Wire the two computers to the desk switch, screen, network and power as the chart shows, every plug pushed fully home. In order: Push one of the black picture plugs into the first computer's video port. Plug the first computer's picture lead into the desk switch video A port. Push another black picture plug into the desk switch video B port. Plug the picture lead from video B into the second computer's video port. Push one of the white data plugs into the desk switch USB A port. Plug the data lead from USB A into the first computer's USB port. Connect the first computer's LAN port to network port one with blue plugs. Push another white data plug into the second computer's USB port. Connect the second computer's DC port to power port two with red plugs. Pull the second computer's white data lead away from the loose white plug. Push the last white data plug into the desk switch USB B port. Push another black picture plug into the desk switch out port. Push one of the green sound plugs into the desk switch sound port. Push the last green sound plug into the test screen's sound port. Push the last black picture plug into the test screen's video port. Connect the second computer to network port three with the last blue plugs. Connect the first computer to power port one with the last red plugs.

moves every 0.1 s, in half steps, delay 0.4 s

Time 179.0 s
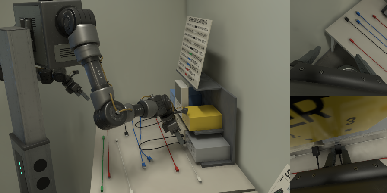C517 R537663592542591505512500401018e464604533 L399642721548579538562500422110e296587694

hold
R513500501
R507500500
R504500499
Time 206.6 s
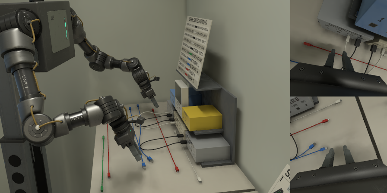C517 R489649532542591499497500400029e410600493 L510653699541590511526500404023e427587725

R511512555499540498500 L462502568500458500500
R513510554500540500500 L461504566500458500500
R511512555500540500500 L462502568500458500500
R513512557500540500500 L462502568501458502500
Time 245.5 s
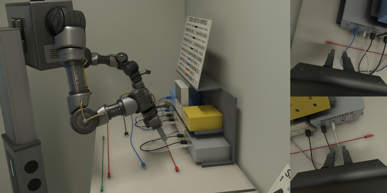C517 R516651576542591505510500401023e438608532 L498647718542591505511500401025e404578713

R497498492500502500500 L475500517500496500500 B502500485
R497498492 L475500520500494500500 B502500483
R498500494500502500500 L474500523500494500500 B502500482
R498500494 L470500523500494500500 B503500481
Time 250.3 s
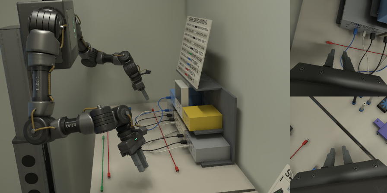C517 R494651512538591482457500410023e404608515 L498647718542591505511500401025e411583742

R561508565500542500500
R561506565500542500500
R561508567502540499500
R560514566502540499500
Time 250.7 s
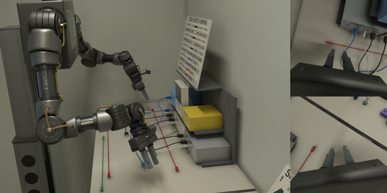C517 R504653523533591474437500422028e415606509 L498647717542591505511500401025e411583742

R556520561500540500500
R551524552500536500500
R542524544500530500500
R524516527
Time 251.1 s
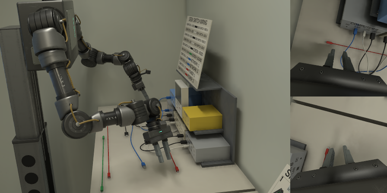C517 R516655535524591465418500443028e435605515 L498647718542591505511500401025e411583741

R508506509502506499500
hold
hold
hold
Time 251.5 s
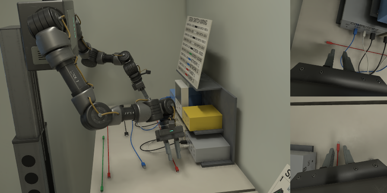C517 R526660545515591460407499464028e451602526 L498647718542591505511500401025e411583741

R501500502 L504500502500498500500
L516500506501486497500
L538500513500466490500
L555500520500442486500e520540452
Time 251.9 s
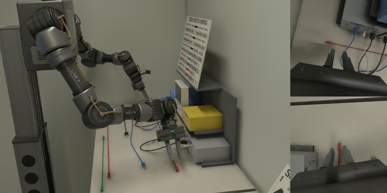C517 R526660545515591461406500465028e453601527 L498647717542591505511500401025e411583741

L559502530498420487500e530552434
L548508530496402491500e537558416
L526516523495394496500e540554407
L497524509494394502500e539548405
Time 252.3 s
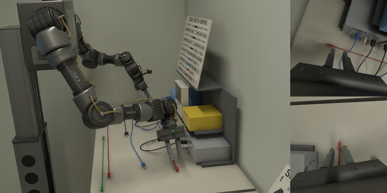C517 R526660546515591461406500465028e453601527 L502647719544589511525500403025e412584740

L475526493493402507500
L465524481495418511500
L468518478496442512500
L478510486498466508500
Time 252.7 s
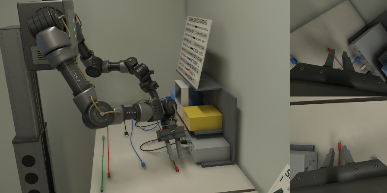C517 R526660546515591461407500465028e453601527 L510650725533588535578495438025e419595725

L491504494
hold
hold
hold
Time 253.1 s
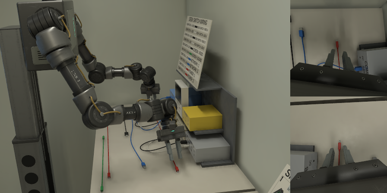C517 R526660546515591461407500465028e453601527 L504654721507591541599500483025e425601710

R500500500500500500497 L502512513500488500500
R499502498500502500500 L503524529500476500500
R501514494500508500500 L507536542500466500500
R503530491500516500500 L507542542500468500500
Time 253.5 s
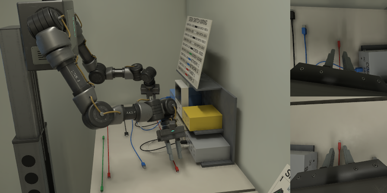C517 R526660546515591461406500465028e453601527 L504654721506591542599500486025e426601708

R503538491500516500500 L505548528500478500500
R502538492500514500500 L502550513500488500500
R501534497 L499546503
R499528498 L498538501
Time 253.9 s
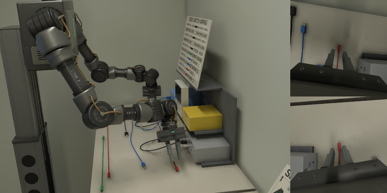C517 R526662545514591460405500468025e453601528 L505659727498591542600500503025e429600709

R500516500 L498522501
R500506500
hold
R500500500500500500475 L500502500500500500475
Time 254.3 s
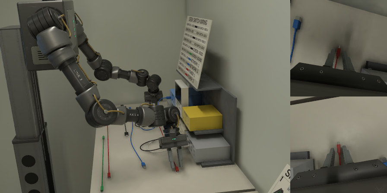C517 R527669544510591459403500475025e455600529 L505669730495591542599501511025e434597710

hold
hold
hold
hold
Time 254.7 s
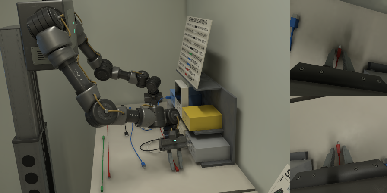C517 R527671544511591459403500475025e456600530 L505671730495591542599500511024e435597710

L500502500500500500500
R500498500 L499500498
R499486506 L501486494
R496470512 L501470487
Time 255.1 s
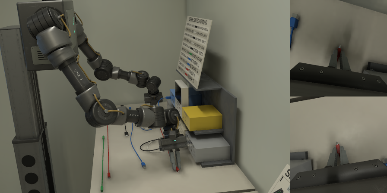C517 R527671544511591460403500475009e456600530 L505671730495591542599500511010e435597710

R495460521 L502460479
R492460527 L500460471
R491460536 L502460464
R492462537 L506462462
R494476526 L503476473
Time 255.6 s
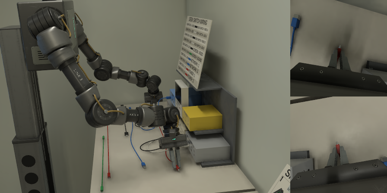C517 R527668545511591460403500475009e455601530 L506668729495591542599500511010e434597709

R497490509
L499498498
hold
R500500500
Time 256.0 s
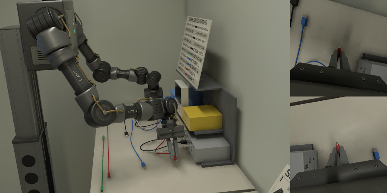C517 R525660551511591460403500475009e454602532 L506660722496591542599500511010e433599707

L500500500
hold
L506500501 B498500500
L511500502 B495500500
L517498500 B492500500
L523498501 B489500500
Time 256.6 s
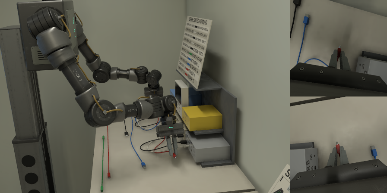C517 R524659552511591459403500475009e454602533 L506659721495591542599500511010e433599706

L526498502 B487500500
L528500502 B486500500
L528500502 B486500500
L528498502 B486500500
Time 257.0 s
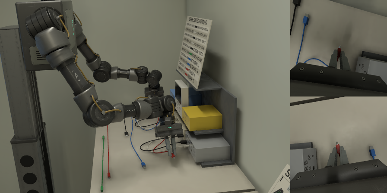C517 R522659552510591459403500475009e452602532 L506659721495591542599500511010e433598706

L523498501 B488500500
L518498502 B491500500
B495500500
hold
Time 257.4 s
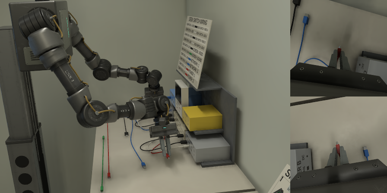C517 R517659551511591459403500475009e447602532 L506659721495591542599500511010e434595704

L503502501
hold
hold
hold
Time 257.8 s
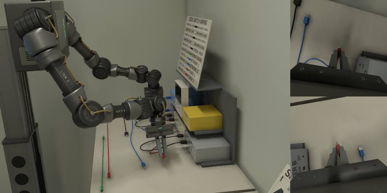C517 R513659551511591459403500475009e443602531 L506659721495591542599500511010e434593703

R504496502500484500500 L498482494500512500500
R509494503500468500500 L498466487500522500500
R512492504500460500500 L499454481500530500500
R511492505500458500500 L497452478500532500500
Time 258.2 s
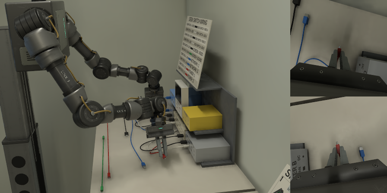C517 R513659551510591459403500475009e443602531 L506659721495591542599500511010e434593703

R512492506500458500500 L497448478500536500500
R512494506500458500500 L497446478500538500500
R513494505500458500500 L499444477500540500500
R512494506500458500500 L497444475501538502500
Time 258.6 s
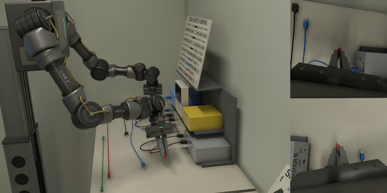C517 R515658552518591462410500456009e442602529 L506652718502591542600500495010e430595704

R513494505502458499500 L497444475501538502500
R513494505500460500500 L498446472500538500500
R513494505500458500500 L500454468500540500500
R513494508500458500500 L498464462500540500500
